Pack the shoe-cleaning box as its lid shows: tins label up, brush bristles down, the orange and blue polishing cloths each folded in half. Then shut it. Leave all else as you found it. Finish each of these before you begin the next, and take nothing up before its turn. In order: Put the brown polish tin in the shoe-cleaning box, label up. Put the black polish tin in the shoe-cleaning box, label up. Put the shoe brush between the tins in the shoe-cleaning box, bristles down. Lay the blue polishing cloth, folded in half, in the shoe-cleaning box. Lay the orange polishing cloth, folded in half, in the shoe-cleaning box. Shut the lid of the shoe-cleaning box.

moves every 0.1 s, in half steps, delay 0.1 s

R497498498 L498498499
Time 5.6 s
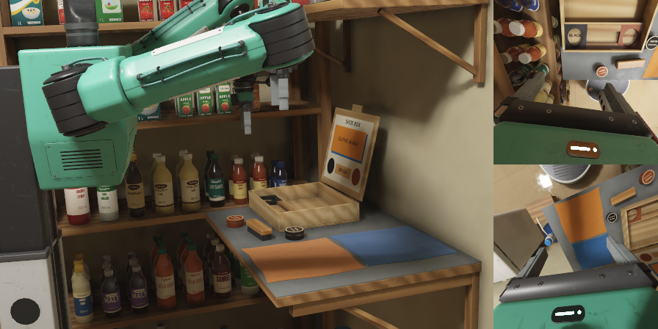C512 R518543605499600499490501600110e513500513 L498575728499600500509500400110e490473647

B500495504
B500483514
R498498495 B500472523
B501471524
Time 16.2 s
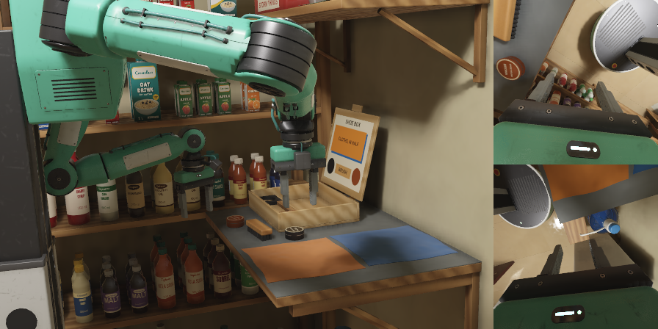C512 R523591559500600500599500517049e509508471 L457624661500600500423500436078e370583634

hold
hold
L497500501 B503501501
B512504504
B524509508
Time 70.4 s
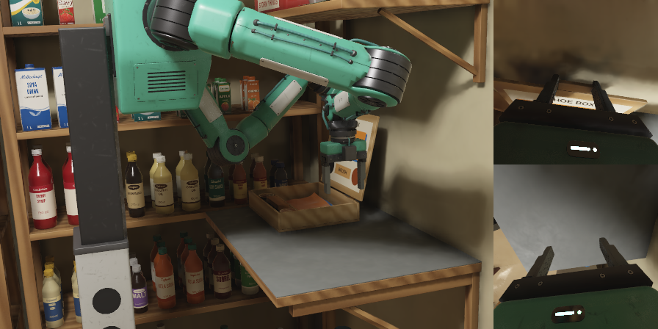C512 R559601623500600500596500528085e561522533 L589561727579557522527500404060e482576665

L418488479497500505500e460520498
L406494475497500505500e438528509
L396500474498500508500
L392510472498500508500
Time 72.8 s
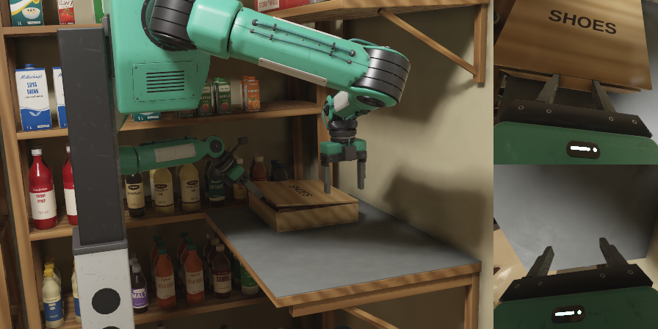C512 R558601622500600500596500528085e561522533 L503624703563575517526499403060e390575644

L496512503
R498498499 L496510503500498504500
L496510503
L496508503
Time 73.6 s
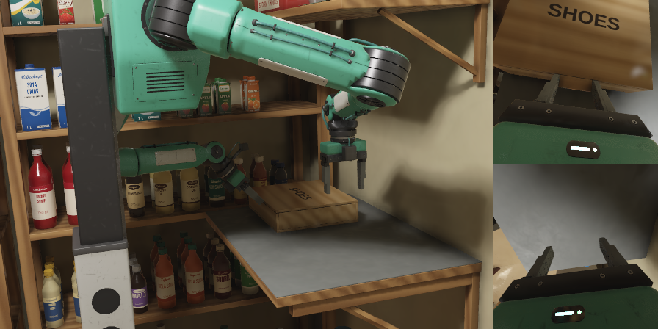C512 R558601622500600500596500528085e561522533 L503628702562576516526499403060e391576644

L496498503500498500518
hold
L499498502
hold
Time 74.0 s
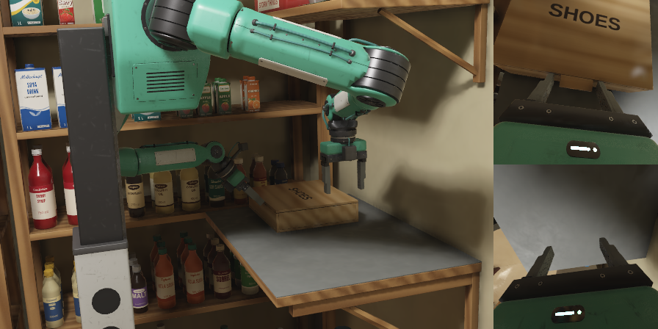C512 R558601622500600500596500528085e561522533 L502628703562576517527499404078e390576644

L497494498500498500507e509502489
L489486496e501496487
L479470493e485490489
L468446491e475484491
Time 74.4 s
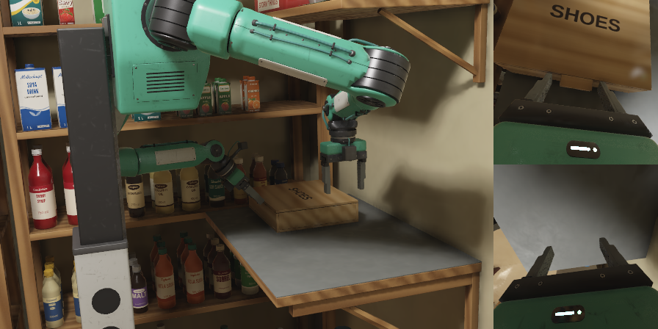C512 R559601622500600500596500528085e561522533 L502627703562576517528499404085e391575642

L472426493e478486490
L486410497e495494497
L498414499e509504505
L503428502e514510508
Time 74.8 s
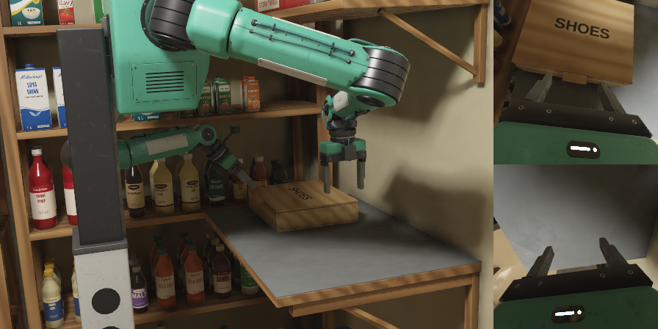C512 R558601622500600500596500528085e561522533 L497612701562576517528499404085e386572640

L502454501e511508509
L500478500e506504506
L497494501500502500500e505502503
Le503502502
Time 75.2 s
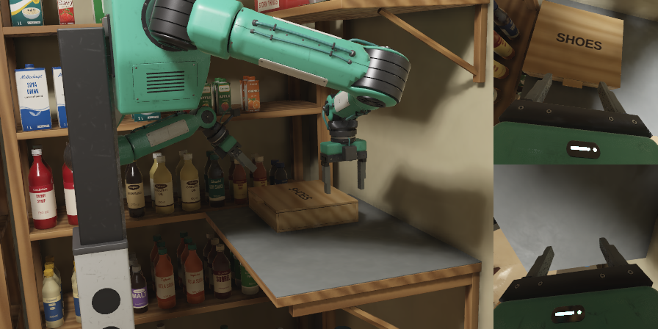C512 R559601622500600500596500528085e561522533 L498601702562576517528499404085e388574641

L498500499
hold
hold
L499500497
hold
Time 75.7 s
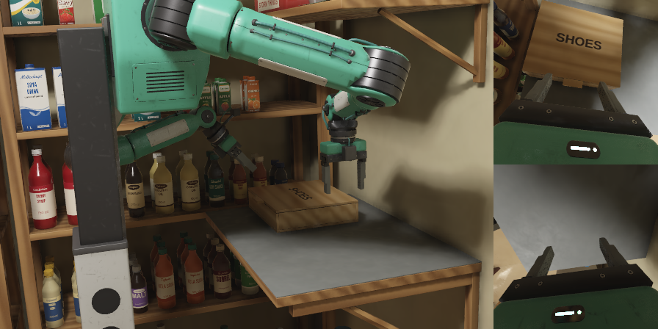C512 R558601622500600500596500528085e561522533 L498601702562577517527499404085e388574641

hold
hold
hold
hold
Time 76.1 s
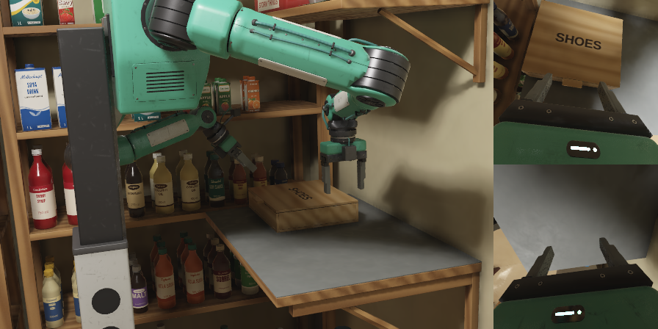C512 R558601622500600500596500528085e561522533 L498601701562577517527499404085e388574641

hold
hold
hold
hold
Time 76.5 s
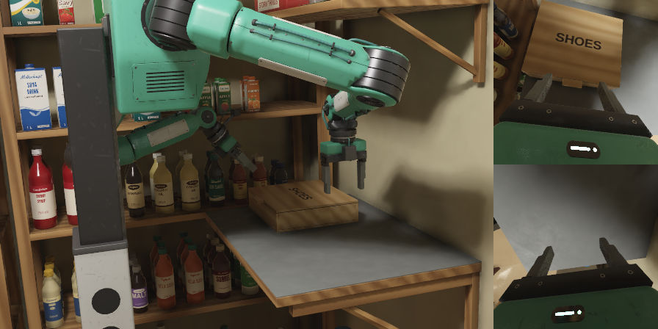C512 R558601622500600500596500528085e561522533 L498601701562577517527499404085e388574641

done
